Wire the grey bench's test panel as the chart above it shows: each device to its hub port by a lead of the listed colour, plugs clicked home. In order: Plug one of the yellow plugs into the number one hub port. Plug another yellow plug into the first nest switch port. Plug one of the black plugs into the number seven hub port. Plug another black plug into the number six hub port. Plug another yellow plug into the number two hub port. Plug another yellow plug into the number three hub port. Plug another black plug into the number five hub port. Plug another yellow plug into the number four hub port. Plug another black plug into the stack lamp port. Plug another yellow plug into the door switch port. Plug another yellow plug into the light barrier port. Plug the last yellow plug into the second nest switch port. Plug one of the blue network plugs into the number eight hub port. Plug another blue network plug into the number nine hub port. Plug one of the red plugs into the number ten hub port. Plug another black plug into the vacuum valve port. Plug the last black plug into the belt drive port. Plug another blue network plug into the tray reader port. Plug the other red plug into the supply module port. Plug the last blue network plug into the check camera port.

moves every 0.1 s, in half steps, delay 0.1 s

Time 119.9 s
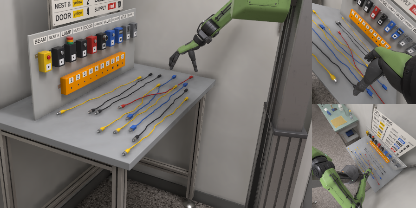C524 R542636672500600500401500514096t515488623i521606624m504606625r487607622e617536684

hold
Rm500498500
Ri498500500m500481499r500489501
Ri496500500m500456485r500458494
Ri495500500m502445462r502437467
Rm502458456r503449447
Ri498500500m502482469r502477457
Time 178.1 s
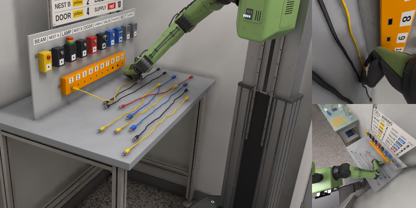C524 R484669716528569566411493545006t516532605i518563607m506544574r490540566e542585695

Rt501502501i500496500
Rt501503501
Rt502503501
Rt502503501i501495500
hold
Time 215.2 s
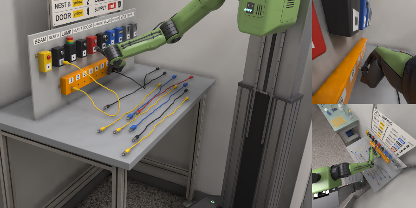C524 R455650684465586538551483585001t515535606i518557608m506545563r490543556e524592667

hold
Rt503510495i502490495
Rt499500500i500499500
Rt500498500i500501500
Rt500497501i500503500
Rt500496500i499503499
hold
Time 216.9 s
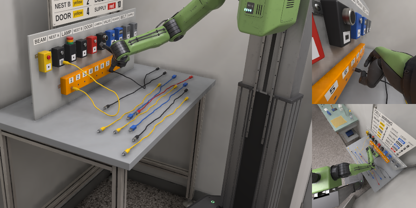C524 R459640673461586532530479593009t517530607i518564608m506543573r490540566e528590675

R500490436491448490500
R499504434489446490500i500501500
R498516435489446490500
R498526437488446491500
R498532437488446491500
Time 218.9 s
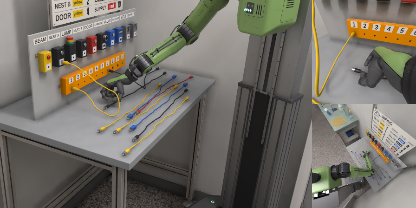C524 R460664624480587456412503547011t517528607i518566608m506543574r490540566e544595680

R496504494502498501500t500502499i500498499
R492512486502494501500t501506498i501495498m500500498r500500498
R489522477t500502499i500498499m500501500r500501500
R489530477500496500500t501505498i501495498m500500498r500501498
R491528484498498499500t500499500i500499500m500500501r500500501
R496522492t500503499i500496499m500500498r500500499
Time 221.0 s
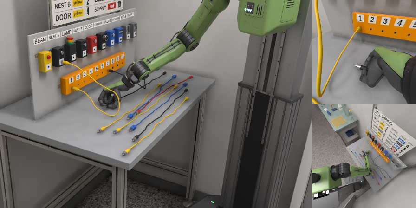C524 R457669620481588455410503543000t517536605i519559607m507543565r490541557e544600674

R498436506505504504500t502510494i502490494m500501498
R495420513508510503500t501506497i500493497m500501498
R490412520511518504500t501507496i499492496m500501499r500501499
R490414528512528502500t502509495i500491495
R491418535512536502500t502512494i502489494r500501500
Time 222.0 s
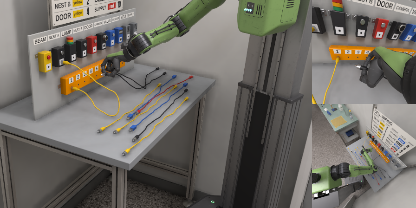C524 R455636636462591482443492582001t517536605i520558607m507545562r490543556e533587682

R508500552500556500500
R511508551500556500500
R514516550500556500500
R513524552503556499500t503516491i503485491
R513530552503554497500t502512494i502489494m500500499
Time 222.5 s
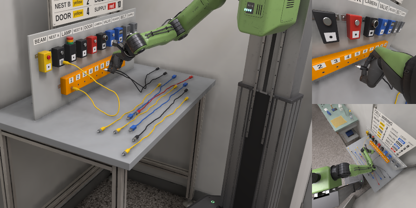C524 R458638649457590502489493599001t517536605i518558607m507545562r490543556e531592675

R510536555505554498500t502508496i502493496r500500499
R508540554505554498500t502509496i502492496
R502540552507550498500t501508496
R497536548505542498500t501510495i501490495m500500501r500500501
R489526541505532498500t501509496i500491495
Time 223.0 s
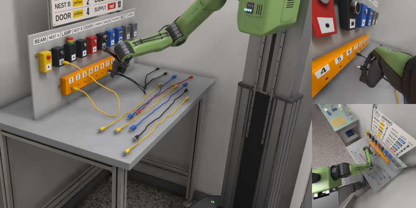C524 R460648664466591525535488593001t518536606i520559607m507545562r490543555e528596666

R484516532503520499500t502511494i501489494
R479508522t502513493i502488493
R477500515499502502500t502509496i502492496
R485498505t501508496
R493498502
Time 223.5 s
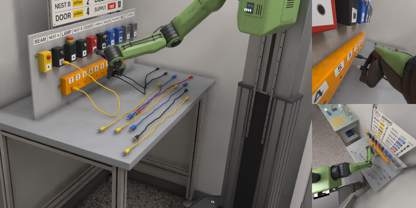C524 R455651670469590530546487588001t518535606i518558607m507545563r490543556e523594662

hold
R500498500
hold
hold
R497498501499502502500
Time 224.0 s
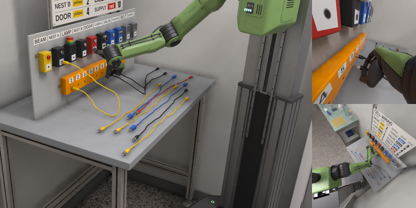C524 R455651670469590530546487588001t517535606i519558607m507545563r490543556e523594662

R492498504499504502500
R490498505
R490498503
R492500504499500502500
R494500504
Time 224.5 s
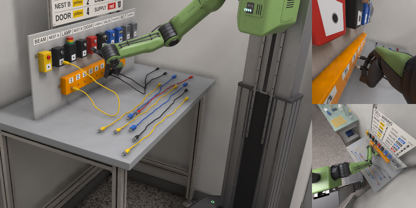C524 R453651672469590530548488587001t517535606i519558607m507545563r490543556e522593661

R494500504
R493498502
hold
R496500500t502509496i501491495
Rt502511495i501489494
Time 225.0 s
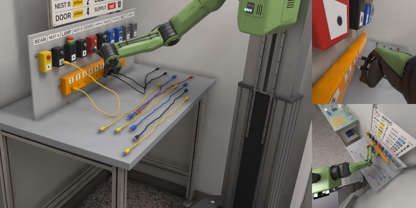C524 R452651672468590529548488587001t517536606i519558607m507545563r490543556e521593660

Rt503513494i502488493
R497500501500500500500t503516491i503486491
R495500502t504517490i503484489
R489498502t503518489i500482488
R488498504i503483489
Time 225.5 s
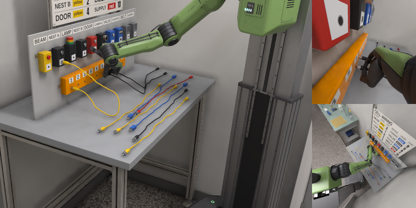C524 R452651672469590529548489587001t516536606i518559607m507545563r490543556e521593660

R487498506499500502500
R487500506
R485500505
R483500506
R483500506
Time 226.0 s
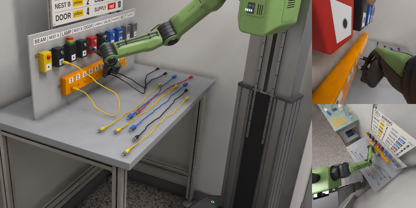C524 R451650673468590529548489587000t515537605i519559607m507545563r490543556e520592660

R483500506
R488500504498500499500
R493500502
R498500499500500500500
hold
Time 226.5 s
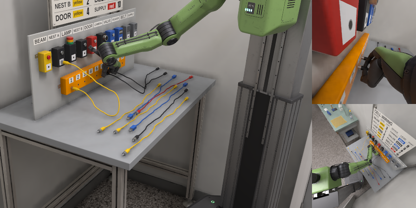C524 R450650673468590529548489587000t516536605i519559607m507545563r490543556e520592660

hold
Rt505517490
Rt503510495i501490495
Rt500501500i500499500
Rt500499500i501501500
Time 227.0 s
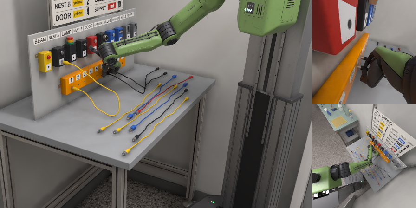C524 R450650673468590529548489587001t516536606i518559607m507545563r490543556e520592660

Rt500497501i500503500
hold
hold
R503496497501500498500t500500499
R511486493503500499500t501500499m500499503r500499503
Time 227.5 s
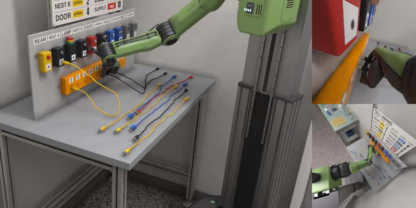C524 R450650673469590529548489587006t516533606i518562607m507545563r490543556e520592660

R517476487505498498500t501499499m500499506r500499505
R524466481507496498500t501499500r500499505
R531468479505488498500t501499501i500501501m500500506r500499505
R539482480506474496500m500500506r500499505
R548492486506460489500t500496500i499504500r500498504
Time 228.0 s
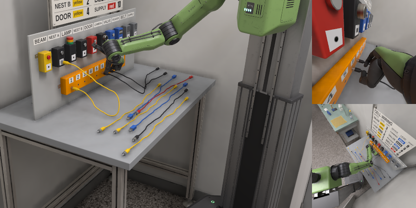C524 R456644668468590530540484590006t517532606i518562608m507544571r490541563e524593666

R557494491508450484500t500496500i499503500
R561494497510448480500
R564494505513450475500r500500501
R563494513517452470500m500500501
R563496521521456467500
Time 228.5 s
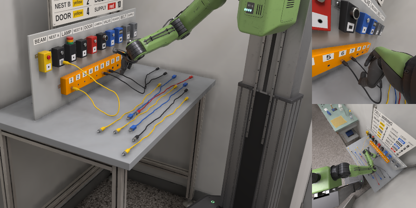C524 R474642669475593526488470595012t517528606i517565608m507544574r490540566e536588684

R562496529523458466500
R560498533524462464500
R560498535525462462500
R559500537525464462500
R558500539525466460500
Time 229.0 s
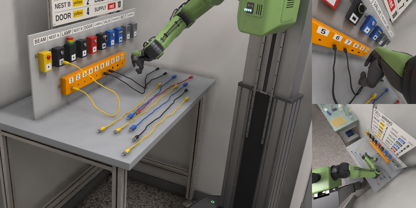C524 R488641677492592539450463578012t517528606i517565608m507544574r490540566e541577696

R558500539525466460500
R558498540526466458500
R558498540526468458500
R558500539523470460500
R555500535521472461500
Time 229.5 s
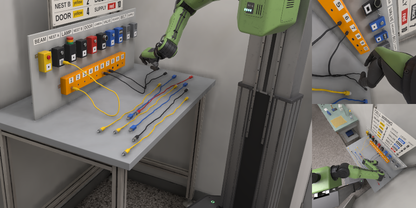C524 R504640688509581558418473551012t517528606i517565608m507544574r490540566e542565704

R548498533519476465500
R539498527516480469500
R533500521513486477500
R524500515508490484500
R514500509506494489500
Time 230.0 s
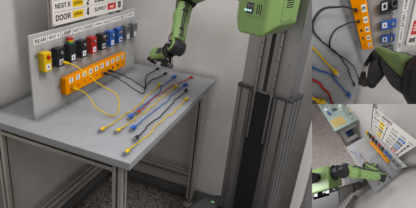C524 R514639696518569570406490533012t517528606i517565608m507544574r490540566e542558706

hold
hold
R501500498
hold
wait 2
R500508500e500506500
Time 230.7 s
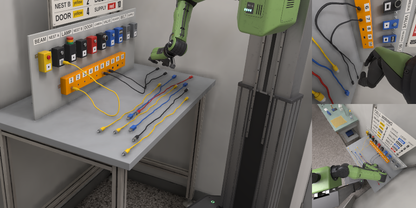C524 R515639696518568571406491533012t517528606i517565608m507544574r490540566e543558707

R500524500e500522500
R502540501e500538500
R503552499e504550501
R501560498e506556500
R501558498e506554500
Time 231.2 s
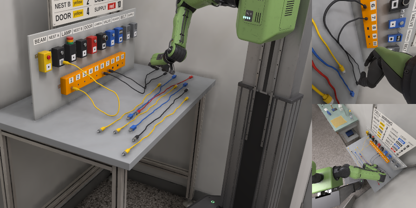C524 R515650696519568570406492533012t517528606i517565608m507544574r490540566e543568707

R501550498e502548501
R501544498e498542499
R501534498e494536500
R503518499
hold
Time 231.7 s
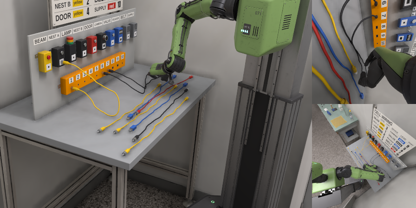C524 R515660696518568571406491533012t517528606i517565608m507544574r490540566e543578707

hold
hold
hold
R497512501498502499500t500501500i500499500
R495524502496506499500t501506498i501495498m500500498r500500498
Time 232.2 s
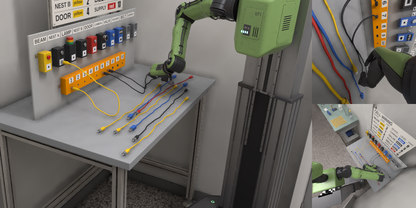C524 R515660696519568570406491533012t517528606i517565608m507544574r490540566e543579707

R497534501494506498500t500502499i500498499m499500500r500500499
R499538502493506495500t500506498i501494498m500500498r500500498
R500534500493502495500t500499501i500501501m500500501r500500501
R500526500495502496500
hold
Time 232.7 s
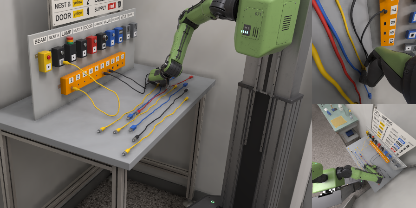C524 R515668696524571566407496538005t516533604i518562607m507544574r490540566e548585706

R500508500498500499500t501501502i500496500
Rt502501503i500496501
Rt502501503
R499506504t503502502i501495500
hold
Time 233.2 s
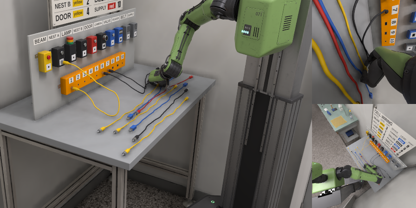C524 R515669696524571566408496538003t515536606i518563608m507544574r490540566e549586706

Rt503498501
Rt502497500i501495500
hold
Ri501495500
Rt502502500i500497499
Rt503509496i502490495m500500498r500500498
Rt504516492i503484491m500500497r500500497
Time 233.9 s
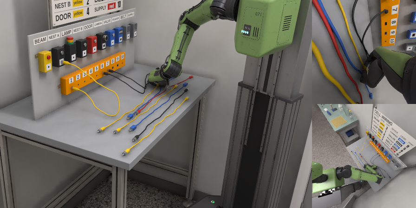C524 R515669696524571566408496538003t516535605i518562607m507544574r490540566e549585706

Rt504517491i503483491m500500497
Rm500500497r500500497
Rm500500497r500500497
Ri501483491m500500497
Rm500500497r500500497
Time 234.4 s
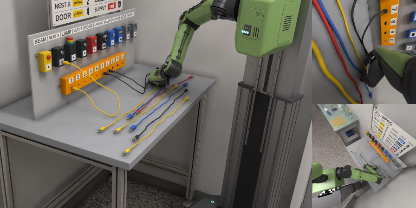C524 R515668696524571566408496538001t516536605i520561607m507544569r490540561e548585706

hold
Rt504517490m500500497r500501497
R499500504500500500500
R499486504503500503500m500500497r500501498
R496466500506496507500
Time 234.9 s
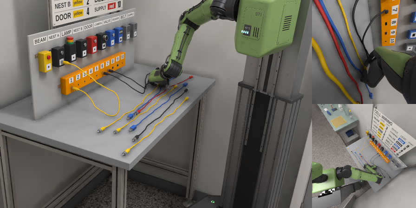C524 R515668696524572566407496538001t515536606i518561607m507544565r490541557e548584706

R490446488511490506500t504516490m500501498r500501499
R481434472513478500500t503512493i502487493r500501499
R466428453516466491500t503509495i502491495m500501498r500501499
R455428438519456484500t502511494i502489494m500501499r500501499
R447432425520452482500t502513493i503487493
